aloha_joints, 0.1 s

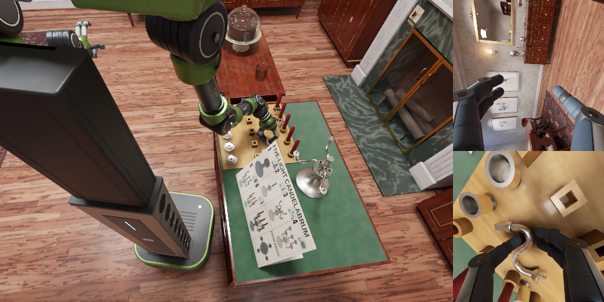R joints 26 9 55 -55 -71 -75, 385 -499 814, -10 -17 -98, 33 92 -19, 23, tips 0 -20 146, 12 20 147, -12 20 147. L joints 14 -19 140 0 -81 0, 502 326 1232, 95 24 -18, -17 -4 -98, 80, tips 0 49 146, 12 -48 147, -12 -48 147. Torso joints 824. Base. Camera -347 -345 1817, 53 5 -85, 12 -99 2
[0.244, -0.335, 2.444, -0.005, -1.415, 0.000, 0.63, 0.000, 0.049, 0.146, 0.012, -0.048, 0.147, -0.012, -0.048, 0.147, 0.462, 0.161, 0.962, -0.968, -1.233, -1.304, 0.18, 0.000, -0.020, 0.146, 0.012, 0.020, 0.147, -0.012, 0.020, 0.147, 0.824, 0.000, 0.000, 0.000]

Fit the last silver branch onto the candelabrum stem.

[0.244, -0.335, 2.444, -0.005, -1.415, 0.001, 0.63, 0.000, 0.049, 0.146, 0.012, -0.048, 0.146, -0.012, -0.048, 0.146, 0.463, 0.171, 0.931, -0.975, -1.219, -1.285, 0.11, 0.000, -0.015, 0.146, 0.012, 0.015, 0.147, -0.012, 0.014, 0.147, 0.824, 0.000, 0.000, 0.000]
